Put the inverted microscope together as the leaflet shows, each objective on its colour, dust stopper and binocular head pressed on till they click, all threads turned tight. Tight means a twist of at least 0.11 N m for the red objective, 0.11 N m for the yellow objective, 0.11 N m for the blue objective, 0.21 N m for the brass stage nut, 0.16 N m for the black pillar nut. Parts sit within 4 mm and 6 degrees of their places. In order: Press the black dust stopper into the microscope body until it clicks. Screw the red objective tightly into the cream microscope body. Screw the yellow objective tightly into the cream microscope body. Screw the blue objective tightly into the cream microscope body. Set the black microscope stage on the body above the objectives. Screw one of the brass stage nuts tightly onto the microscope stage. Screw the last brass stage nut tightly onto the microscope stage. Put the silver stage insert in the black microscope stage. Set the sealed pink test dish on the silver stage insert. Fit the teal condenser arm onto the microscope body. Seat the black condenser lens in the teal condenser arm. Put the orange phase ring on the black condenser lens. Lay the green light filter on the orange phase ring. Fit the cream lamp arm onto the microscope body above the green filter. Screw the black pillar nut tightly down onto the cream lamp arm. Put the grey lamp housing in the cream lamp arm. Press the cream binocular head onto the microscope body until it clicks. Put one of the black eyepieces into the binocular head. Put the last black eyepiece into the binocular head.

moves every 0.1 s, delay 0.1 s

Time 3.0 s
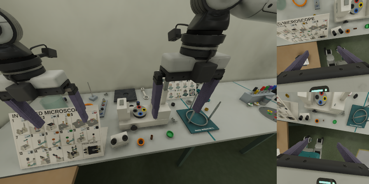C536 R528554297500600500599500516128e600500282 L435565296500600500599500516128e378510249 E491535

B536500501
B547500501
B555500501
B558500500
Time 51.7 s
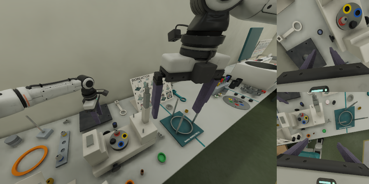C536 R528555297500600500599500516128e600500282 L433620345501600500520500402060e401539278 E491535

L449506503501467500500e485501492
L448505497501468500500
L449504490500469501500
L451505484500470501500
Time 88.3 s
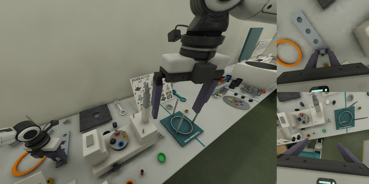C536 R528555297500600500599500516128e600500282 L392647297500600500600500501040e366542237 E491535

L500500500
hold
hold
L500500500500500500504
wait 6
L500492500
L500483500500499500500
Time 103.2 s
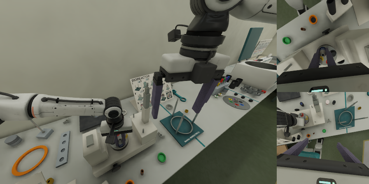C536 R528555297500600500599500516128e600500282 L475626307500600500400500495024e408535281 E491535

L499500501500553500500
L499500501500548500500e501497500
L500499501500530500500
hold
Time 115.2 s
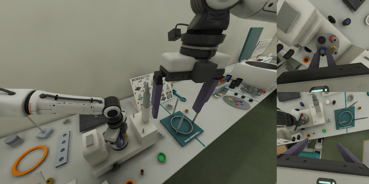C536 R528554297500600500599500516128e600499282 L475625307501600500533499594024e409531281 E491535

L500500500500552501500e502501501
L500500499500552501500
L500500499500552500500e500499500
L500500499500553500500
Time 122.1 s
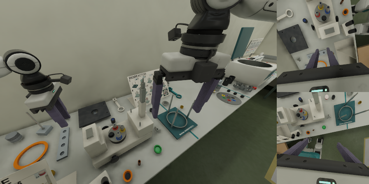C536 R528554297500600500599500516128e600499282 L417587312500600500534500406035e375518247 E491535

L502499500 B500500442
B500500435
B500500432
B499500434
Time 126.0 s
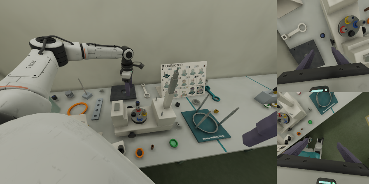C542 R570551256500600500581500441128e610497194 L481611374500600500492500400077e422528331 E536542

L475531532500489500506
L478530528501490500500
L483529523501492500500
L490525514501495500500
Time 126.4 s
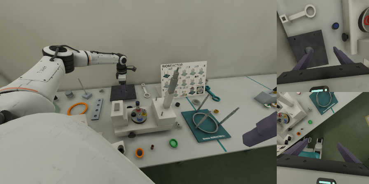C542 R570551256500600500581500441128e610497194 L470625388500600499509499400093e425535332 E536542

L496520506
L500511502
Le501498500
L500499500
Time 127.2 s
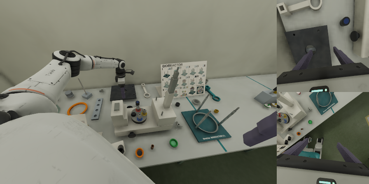C542 R570551256500600500581500441128e610496194 L467633391500600500513500401093e428539333 E536542

hold
L500501500
L500511500
L500520500
L500522500
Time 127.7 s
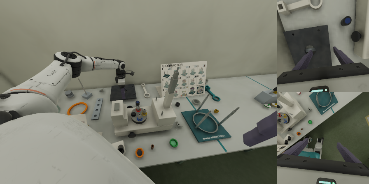C542 R570551256500600500581500441128e610496194 L467637392500600500514500401093e429540333 E536542

L501518501
L500510500
hold
L500500500
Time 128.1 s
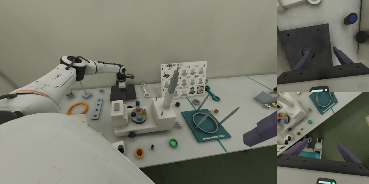C542 R570551256500600500581500441128e610496194 L467643392500600500514500401093e431544333 E536542

L500500500500500500460
L500500500500500500460
L501500500500500500460
hold
L500500500500500500460
L499500500500500500460
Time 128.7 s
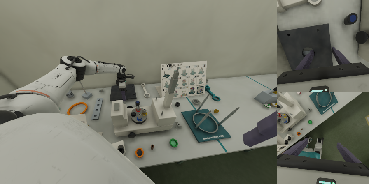C542 R570551256500600500581500441128e610496194 L467643392500600500514500401071e431544333 E536542

L499500500500500500490
L500500500500500500490
L500500500500500500490
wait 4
L499492501
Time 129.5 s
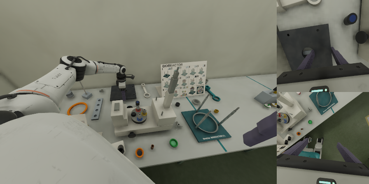C542 R570551256500600500581500441128e610496194 L467643391500600500514500401072e431544333 E536542

L500484500
L503473499
L506465496e485475497
L508454490
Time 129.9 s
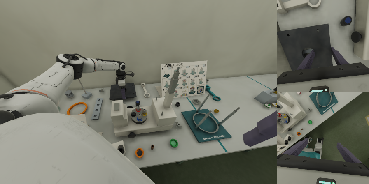C543 R570551256500600500581500441128e610496193 L468636390500600497514497401072e430542333 E536542

L510450485
L511449484
L511451483
L512452481
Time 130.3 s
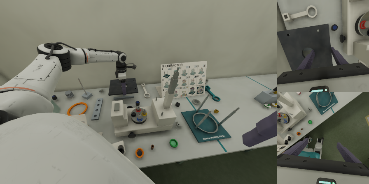C542 R570551256500600500581500441128e610496193 L472617383500600498514498401072e422532331 E536542

L514454478e489483494
L517457474e491483494
L519462470e494484495
L521468465
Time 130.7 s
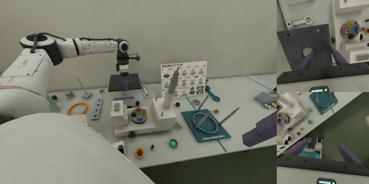C542 R570551256500600500581500441128e610496193 L478599372500600498514498401072e418525329 E536542

L523475462502501500500
L525482460
L526488458
L525493457e510492502
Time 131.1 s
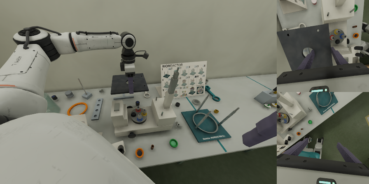C542 R570551256500600500581500441128e610497193 L488591355500600498514498401072e418521328 E536542

L525495458e512489502
L526496458e517491504
L526496457e520490504
L525496458e524489504
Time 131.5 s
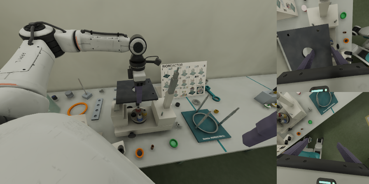C542 R570551256500600500581500441128e610497193 L499591336500600498514498401072e423518329 E536542

L523497460e526489503
L519499467e523493503
L513501477e518495502
L507506489e512498501
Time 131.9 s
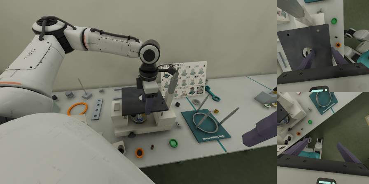C542 R570551256500600500581500441128e610497194 L509591320501600498514498401072e433515331 E536542

L502510496e507501501
L500506499e503502501
L500499501e503498500
Le503496499
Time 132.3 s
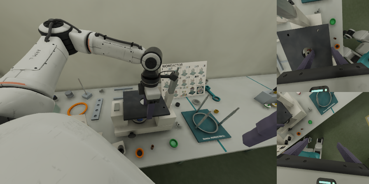C542 R570551256500600500581500441128e610497193 L510596317501600498513498401072e436516332 E536542

L500495501504500501500
hold
L500496500
L500497500503500501500
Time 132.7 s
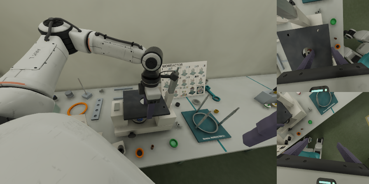C542 R570551256500600500581500441128e610496193 L510595318500600499514499401072e437516332 E536542

hold
L499496500
hold
hold
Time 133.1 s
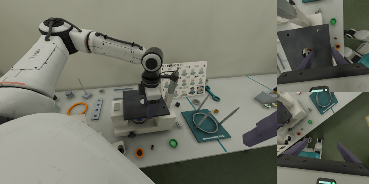C542 R570551256500600500581500441128e610496193 L510595318500600499514499401072e437516332 E536542

hold
L500497500
L500499500
L500501500503501501500
L500501500
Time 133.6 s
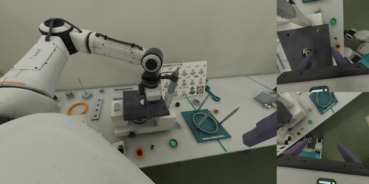C542 R570551256500600500581500441128e610496193 L510596318500600499514499401072e437516332 E536542

L500501500
L500501501503500500500
L500501501
L499501500
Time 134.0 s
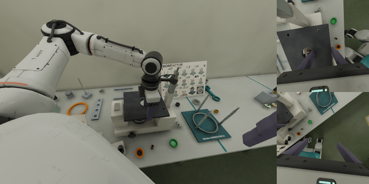C542 R570551256500600500581500441128e610496193 L510598318500600500513500401072e437517332 E536542

L499501500
L500501500
L500501501
L500501501
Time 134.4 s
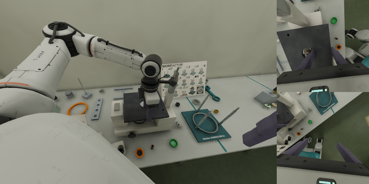C542 R570551256500600500581500441128e610496193 L510601318500600500513500401072e437518332 E536542

L500500500
L500500500
L500501500
L500501501
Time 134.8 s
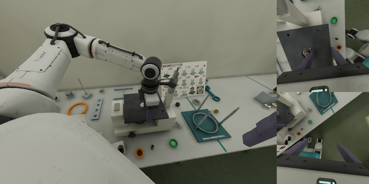C542 R570551256500600500581500441128e610496193 L510603318501600500513500401072e438519333 E536542

L500501501
L500501500e503498500
L499501500e502498500
L499501500e502498500
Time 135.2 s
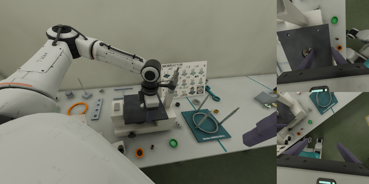C542 R570551256500600500581500441128e610496193 L510606318500600500513500401072e438520333 E536542

L500501500e501499501
L500501500e504498500
L500500501e502498500
L500501501e503499500
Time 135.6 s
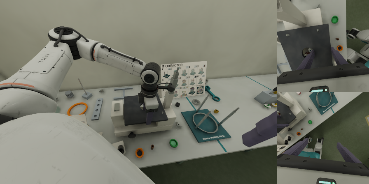C542 R570551256500600500581500441128e610496193 L510608318500600500513500401072e438521333 E536542

L500501501e501499501
L500501500e501499501
L500501500e504498500
L500501500e503498500
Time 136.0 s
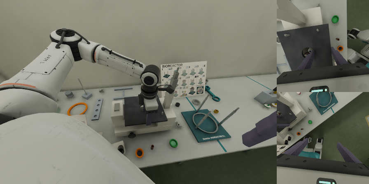C542 R570551256500600500581500441128e610496193 L510610318501600500513500401072e439522333 E536542

L500500500e502498500
Le500499500
hold
hold
L500496500
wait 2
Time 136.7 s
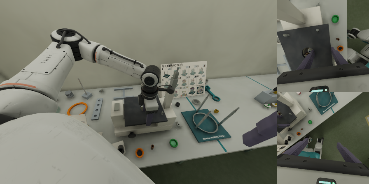C542 R570551256500600500581500441128e610496193 L510610317500600500513500401072e439522333 E536542

hold
L500500501500500500522
hold
hold
L500500500
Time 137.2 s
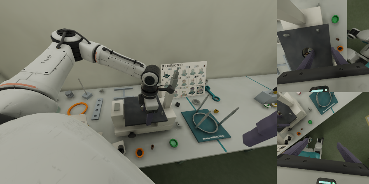C542 R570551256500600500581500441128e610496194 L510610318500600500513500401072e439522334 E536542

hold
hold
hold
hold
L499494500
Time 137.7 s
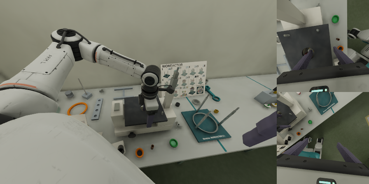C542 R570551256500600500581500441128e610497194 L510610318500600500513500401094e439522334 E536542

L499486500
L500477500
L500469500500501500500
L498460501500502500500
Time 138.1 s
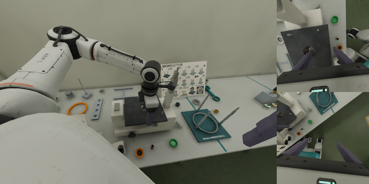C542 R570551256500600500581500441128e610496194 L510602318500600500513500401094e437518333 E536542

L495455503500502500500e490480493
L487461508500502500500
L477473514500502501500
L466486521500502501500
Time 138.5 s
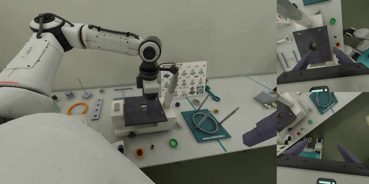C542 R570551256500600500581500441128e610497194 L505585321501600500509500400094e429513330 E536542

L458495526500502500500
L454500527500502500500
L454500527500502501500e459513484
L454500525500502501500
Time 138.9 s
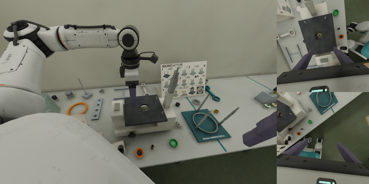C542 R570551256500600500581500441128e610497194 L490582330501600500506500400094e414519326 E536542

L452500521500502501496
L449500515501503501500
L448500509501503501493
L448500502501502501500
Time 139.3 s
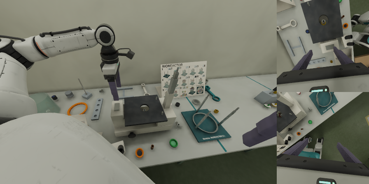C542 R570551256500600500581500441128e610497194 L468582339501600500503500400094e397527316 E536542

L448500495500502501495
L449500488500502501500
L451500482500502501494
L452502478500503501500
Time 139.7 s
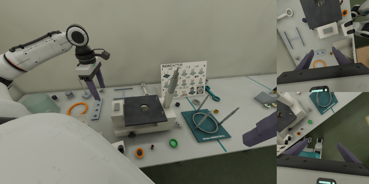C542 R570551256500600500581500441128e610497194 L445583338501600500499500400082e382539301 E536542

L453504477500503501496e481521455
L456512477500502501500e482510449
L459521479499502501497e483500444
L467532483499503501500e487490447
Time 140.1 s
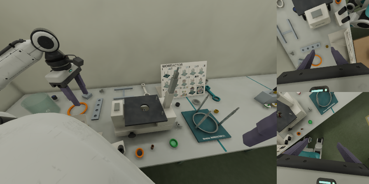C542 R570551256500600500581500441128e610497194 L424585328501600501495501400072e373548280 E536542

L476542488500503501500e492483456
L486548493500503501500
L494551497
L499552500501502500500e500500496
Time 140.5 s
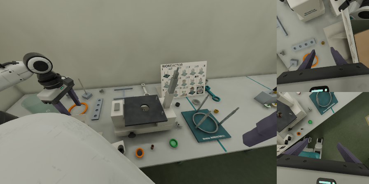C542 R570551256500600500581500441128e610497194 L413603322500600500491500400069e369544261 E536542

L500551500501502500500e500503500
L500547500501502500500e501502506
L500541501e501503508
L500532500500501500500
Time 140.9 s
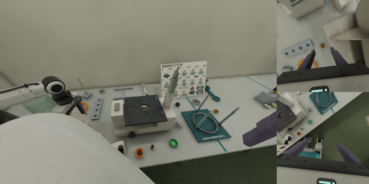C542 R570551256500600500581500441128e610497194 L412626322500600500488500401069e369544262 E536542

L500522500
L500511500
hold
hold
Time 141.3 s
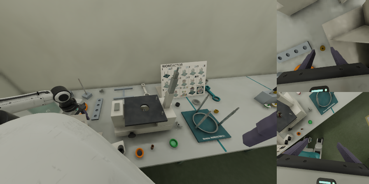C542 R570551256500600500581500441128e610497194 L412637322500600500487500401069e370544265 E536542

hold
hold
L501507500
L501514500500500500495
L501517500e501504506
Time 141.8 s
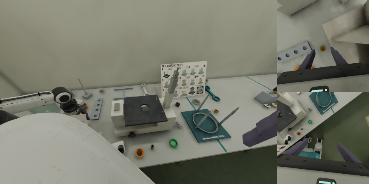C542 R570551256500600500581500441128e610497194 L412639322500600500487500401069e370544266 E536542

L501517500500500500474
L501515500
L499511500
L499506500
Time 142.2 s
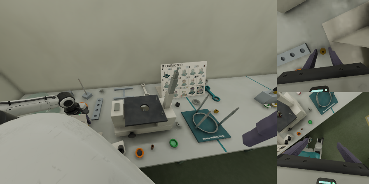C542 R570551256500600500581500441128e610497194 L413646322500600500487500401043e370545269 E536542

hold
hold
L500500500500500500478
hold
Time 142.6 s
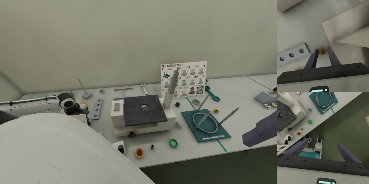C542 R570551256500600500581500441128e610497194 L412647322500600500487500401032e370545270 E536542

hold
hold
L500500500500500500493
L500500500500500500504
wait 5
L500492500
L501483500
L506476501e499501493
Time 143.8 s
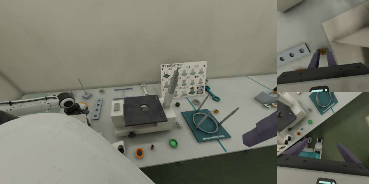C542 R570551256500600500581500441128e610497194 L413645322500600500487500401027e370545269 E536542

L512471503500499500500
L519463505
L524458506500499500500e502499512
L526456506500498500500e503502516
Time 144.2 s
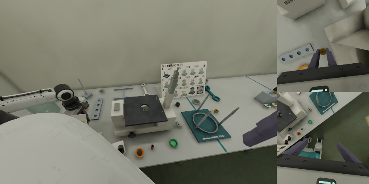C542 R570551256500600500581500441128e610496194 L419629323500600500488500401027e370545269 E536542

L527455506e504502521
L528456507499499500500
L529457508499499500500
L533460509500498500500
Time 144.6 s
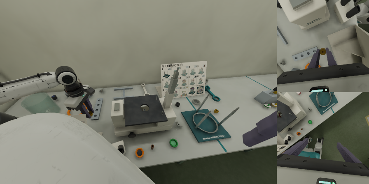C542 R570551256500600500581500441128e610496194 L431609326500600500490500401027e373544281 E536542

L538465509
L542471510499499499500
L545476512499498499500
L547482513
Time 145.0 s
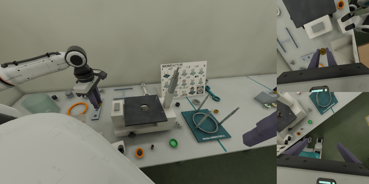C542 R570551256500600500581500441128e610496194 L446596330500600500492500400027e379539297 E536542

L550488513501499500500
L551494512501499499500e538481537
L551498512500499499500
L551499513500498499500
